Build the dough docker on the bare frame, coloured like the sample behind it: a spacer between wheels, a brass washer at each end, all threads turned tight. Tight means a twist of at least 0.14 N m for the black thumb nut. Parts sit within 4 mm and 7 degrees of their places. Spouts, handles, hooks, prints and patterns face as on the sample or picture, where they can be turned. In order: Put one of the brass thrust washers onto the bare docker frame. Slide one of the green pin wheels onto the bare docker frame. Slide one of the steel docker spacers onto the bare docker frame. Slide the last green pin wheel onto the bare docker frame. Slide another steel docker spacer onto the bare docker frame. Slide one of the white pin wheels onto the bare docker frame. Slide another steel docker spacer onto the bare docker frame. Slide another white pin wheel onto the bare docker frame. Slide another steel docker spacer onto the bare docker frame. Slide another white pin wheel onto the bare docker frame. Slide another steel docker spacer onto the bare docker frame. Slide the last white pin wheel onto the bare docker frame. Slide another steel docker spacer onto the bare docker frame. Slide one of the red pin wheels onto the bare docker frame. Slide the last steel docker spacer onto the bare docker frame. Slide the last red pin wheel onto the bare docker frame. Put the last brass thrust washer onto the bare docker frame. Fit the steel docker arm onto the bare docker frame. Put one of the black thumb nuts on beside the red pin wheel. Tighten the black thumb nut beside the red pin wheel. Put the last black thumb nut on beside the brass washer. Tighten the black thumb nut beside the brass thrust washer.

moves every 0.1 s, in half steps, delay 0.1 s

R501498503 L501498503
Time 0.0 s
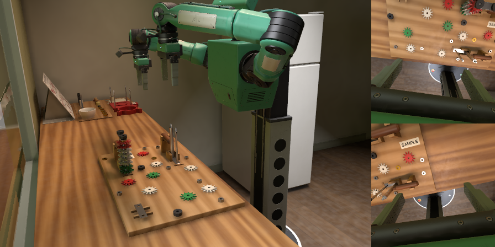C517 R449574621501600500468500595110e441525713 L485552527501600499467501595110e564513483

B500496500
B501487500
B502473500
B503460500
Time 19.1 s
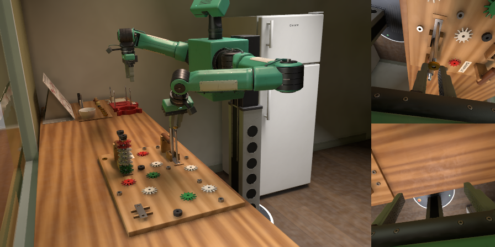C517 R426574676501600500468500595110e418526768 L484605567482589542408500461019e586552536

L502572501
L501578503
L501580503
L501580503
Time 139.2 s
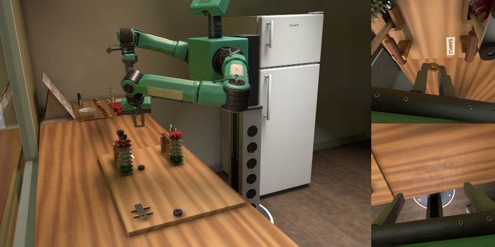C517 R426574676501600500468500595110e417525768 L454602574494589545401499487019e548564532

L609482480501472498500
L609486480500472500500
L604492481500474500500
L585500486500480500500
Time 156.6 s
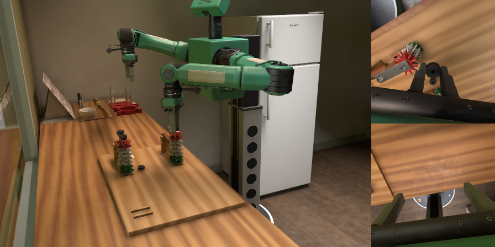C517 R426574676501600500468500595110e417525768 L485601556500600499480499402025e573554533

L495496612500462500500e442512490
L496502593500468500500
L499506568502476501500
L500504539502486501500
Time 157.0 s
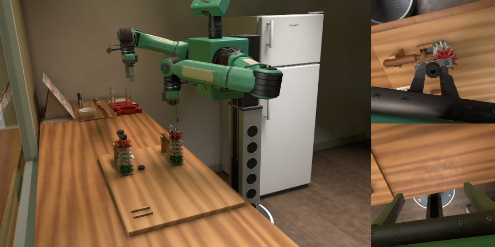C517 R426574676501600500468500595110e417525768 L484600577500600499505499400025e564557531

hold
hold
hold
hold
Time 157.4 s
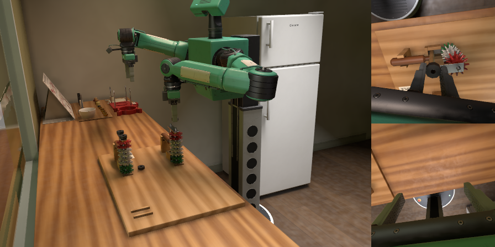C517 R426574676501600500468500595110e417525768 L484601579500600500509500400025e563557531

L487500501
L476504501
L476508501
L484508502
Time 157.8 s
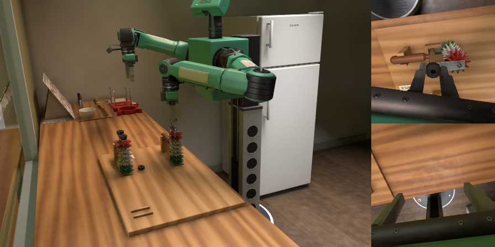C517 R426574676501600500468500595110e417525768 L481602579500600500509500400025e559559531

L495508502
L499510502
L501512503
L501510503
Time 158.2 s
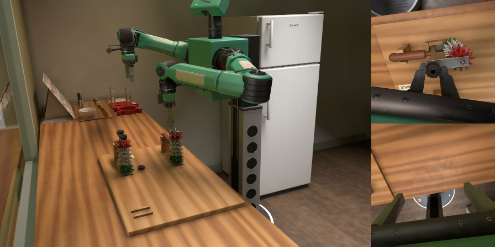C517 R426574676501600500468500595110e417525768 L479604579500600500509500400025e558560531

L501506503
hold
hold
hold
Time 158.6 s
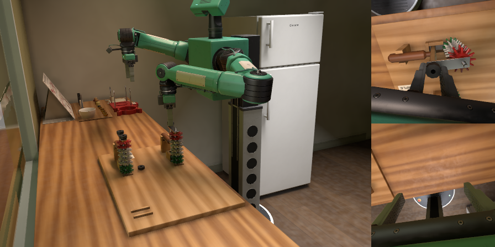C517 R426574676501600500468500595110e417525768 L479605579499600500509501400025e558560531

L501500503499550497500
L501500503501600498500
L501498503501624498500
L503498503500624500500
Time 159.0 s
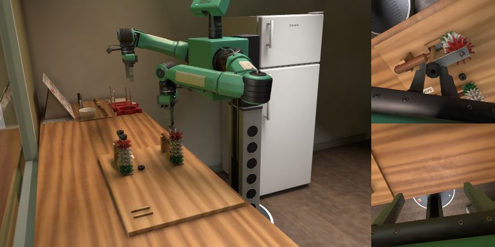C517 R426574676501600500468500595110e417525768 L479605579500600500455500411025e558560531

L503498503500626500500
L503498503500624500500e498498499
L503498503501624498500
L503498503501624498500
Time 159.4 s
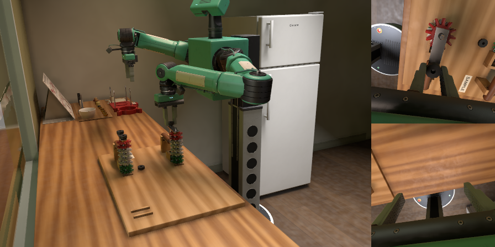C517 R426574676501600500468500595110e417525768 L480605579500600500402500479025e558560531

L501498503501626498500
L502498501503626499500
L504498501501624496500e494494498
L504498501501624498500
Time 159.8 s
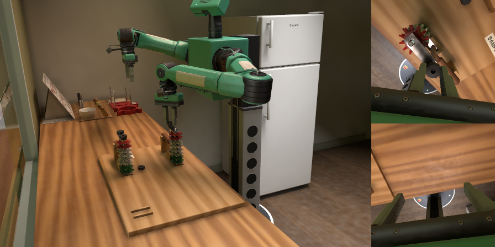C517 R426574676501600500468500595110e417525768 L480605579500600500423500563025e558559531

L502498501501624498500
L502498501501624496500
L502498501501626496500
L501498503501618498500
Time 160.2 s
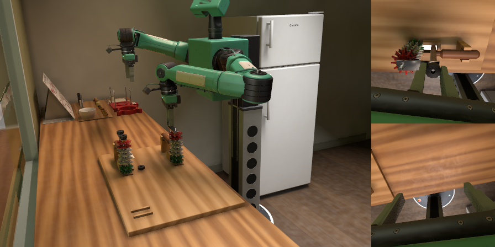C517 R426574676501600500468500595110e418525768 L480605579500600500501500600025e558560531

L501498503501576498500
hold
hold
L503498503498500499500
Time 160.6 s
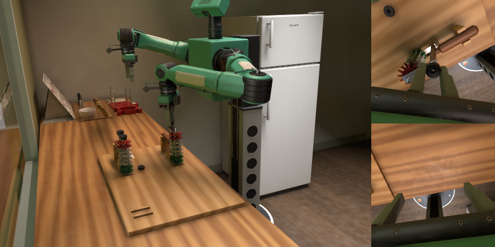C517 R426574676501600500468500595110e418525768 L480605579500600500534500594025e558560531

hold
L501498503500500500512
L501498503
hold
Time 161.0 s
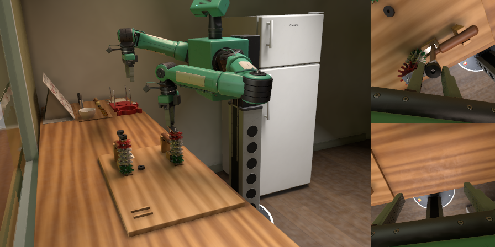C517 R426574676501600500468500595110e418526768 L480605579500600500534500594037e558560531

hold
L501498503500492500500
L501498503497452501500
L501498503497408501500
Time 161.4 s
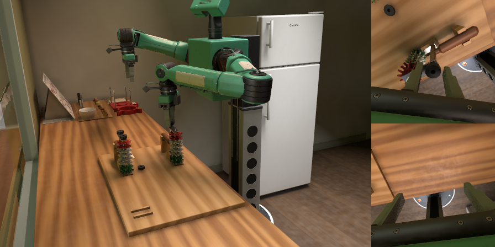C517 R426574676501600500468500595110e418526768 L480605579500600500521500598037e558560531

L501498503497384501500e496496500
L501498503497380501500
L501496503497380501500
L500498504500380500500
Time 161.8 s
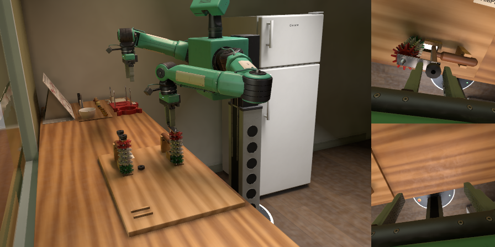C517 R426574676501600500468500595110e417525768 L480605579500600499441500581037e558559531

L501498503500378500500
L501498503497378501500
L501498503497378501500
L501498503497378501500e496494499
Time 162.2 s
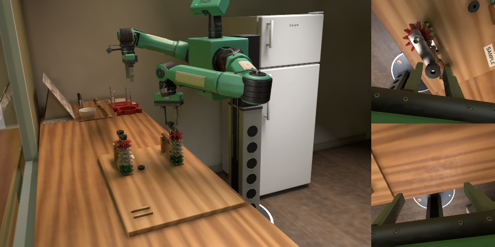C517 R426574676501600500468500595110e417525768 L479605579500600500400500507037e558560531

L501498503497378501500
L501496503497380501500
L503498503497380501500
L501498503497378501500
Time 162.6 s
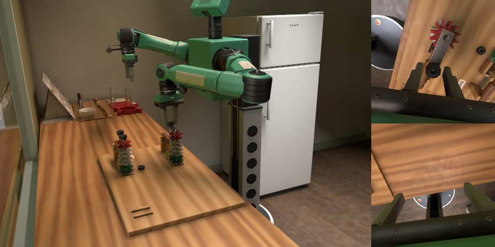C517 R426574676501600500468500595110e418525768 L480605579500600500430500428037e558560531

L501498503497378501500
L501498503499380502500
L501498503499380502500
L501498503498378499500
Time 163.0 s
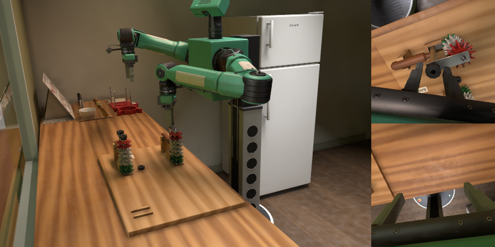C517 R426574676501600500468500595110e418525768 L479605579500600500510500400037e558560531

L501498503498378499500e494498500
L501498503497378501500
L501498503497380501500
L503498503498380499500
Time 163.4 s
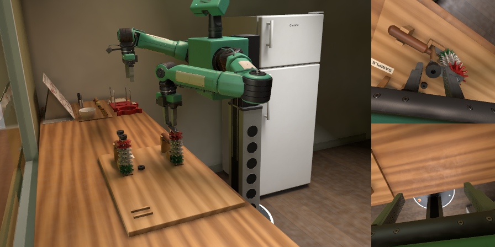C517 R426574676501600500468500595110e417525768 L479605579500600500583500444037e558560531

L501498503498378499500
L501498503497378501500
L501498503497380501500e498498499
L503496503497388501463
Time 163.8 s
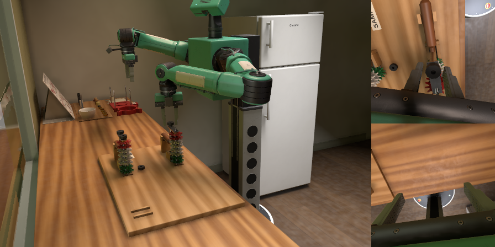C517 R426574676501600500468500595110e417525768 L479605579500600500596500526037e558560531

L501496503498426499500
L501498503
hold
L501498503500500500500
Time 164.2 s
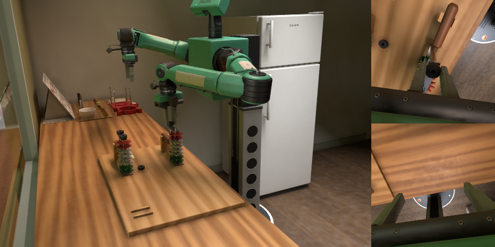C517 R426574676501600500468500595110e417525768 L479605579500600500583500556026e558560531

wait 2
L501498503500548500500
L501498503502596501500
L501498503503620499500
L503498503503622499500
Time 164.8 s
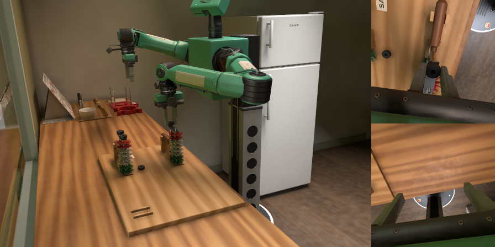C517 R426574676501600500468500595110e417525768 L479605579500600500599500516025e558560531

L503498503503622499500e496494499
L503498503502622501500
L501498503501622498500
L501498503501620498500
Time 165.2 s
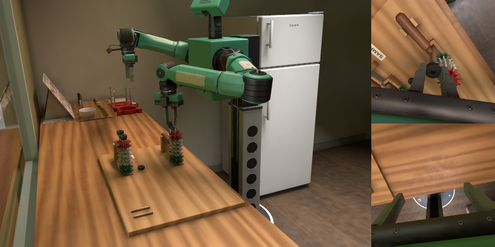C517 R426574676501600500468500595110e418525768 L480605579499600500576500435025e558560531

L501498503503620499500
L503498503503622499500
L503498503501622498500
L501498503501622498500
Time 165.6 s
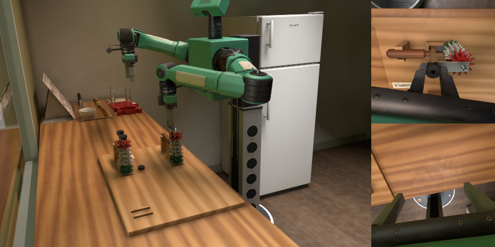C517 R426574676501600500468500595110e418525768 L480605579500600500499500400025e558560531

L501498503501622498500e492494499
L501498503503622499500
L501498503502622501500
L503498503502622501500
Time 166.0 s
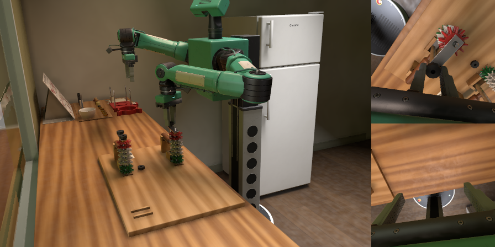C517 R426574676501600500468500595110e418526768 L479605579500600500423500436025e558559531

L503498503503620499500
L501498503501620498500
L501498503501622498500
L503498503503622499500
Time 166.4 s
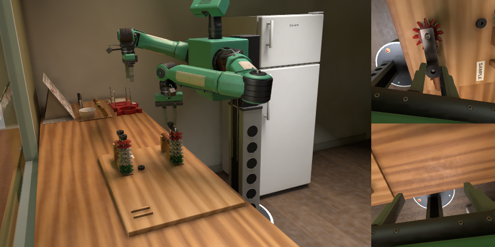C517 R426574676501600500468500595110e418525768 L479605579499600500402499518025e558560531

L503500503503622499500
L503498503501622498500e491496501
L503498503501622498500
L501498503501620498500
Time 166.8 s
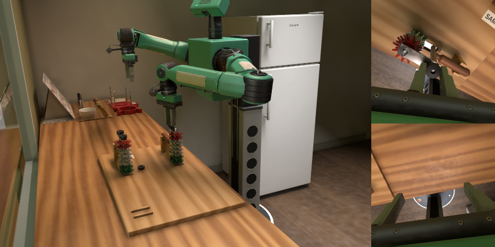C517 R426574676501600500468500595110e417525768 L479605579499600500451499587025e559559531

L501498503501620498500
L501498503499614497500
L503498503499574497500
hold
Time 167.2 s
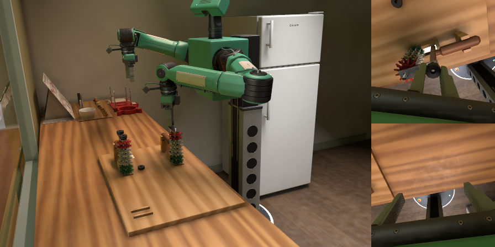C517 R426574676501600500468500595110e417525768 L479605579499600500529500596025e558560531

L501498503498506499500
hold
hold
L501498503500500500512
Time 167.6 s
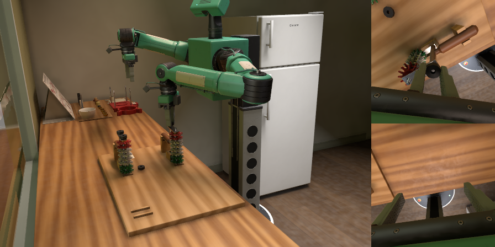C517 R426574676501600500468500595110e417525768 L480605579500600500535500594025e558560531

hold
hold
hold
L501498503498490499500
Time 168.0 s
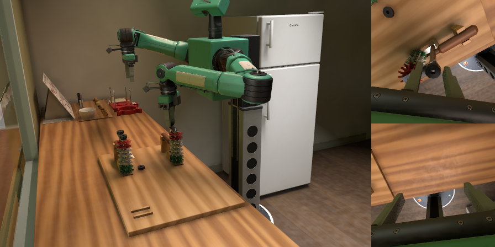C517 R426574676501600500468500595110e417525768 L480605579500600500535500594037e558560531

L501498503498450499500
L501498503497408501500
L501498503497384501500e498498499
L503498503497380501500
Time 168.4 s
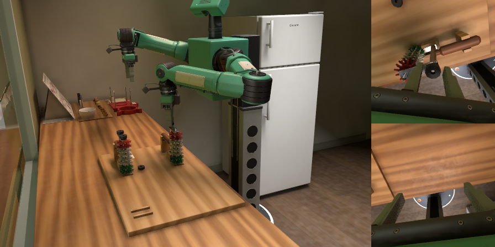C517 R426574676501600500468500595110e417525768 L479605579500600500492500600037e558560531

L501498503500380500500
L501498503500378500500
L501498503497378501500
L501498503497378501500
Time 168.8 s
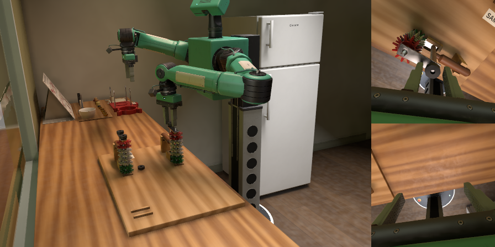C517 R426574676501600500468500595110e417525768 L479605579500600500418500558037e558560531

L501498503497380501500e496494499
L501498503498380499500
L501496503497378501500
L501498503497378501500
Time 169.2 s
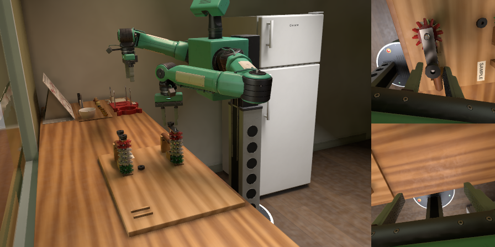C517 R426574676501600500468500595110e418525768 L479605579500600500403500475037e558560531

L503498503497378501500
L503498503497380501500
L501498503497380501500
L501498503497378501500
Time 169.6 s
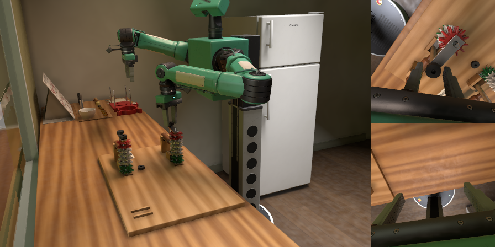C517 R426574676501600500468500595110e418525768 L480605579500600500457500410037e558560531

L501498503499378502500
L501498503499380502500e497498501
L501498503498380499500
L501498503498378499500
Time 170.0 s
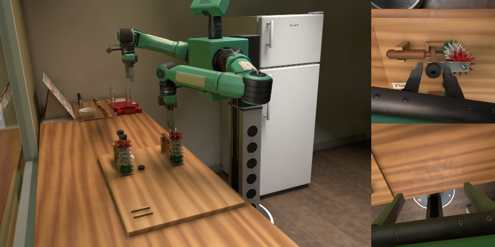C517 R426574676501600500468500595110e417525768 L480605579500600500541500409037e558560531

L501498503497378501500
L501498503497378501500
L501498503498378499500e496498499
L501498503498380499500
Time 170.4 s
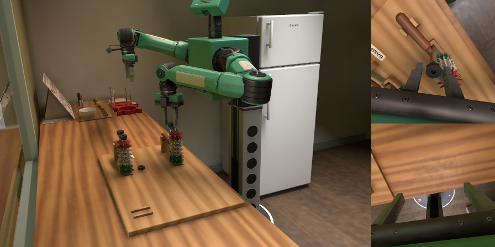C517 R426574676501600500468500595110e417525768 L479605579500600500596500473037e558560531

L501496503497380501500
L501498503497386501463
L501498503498426499500
hold
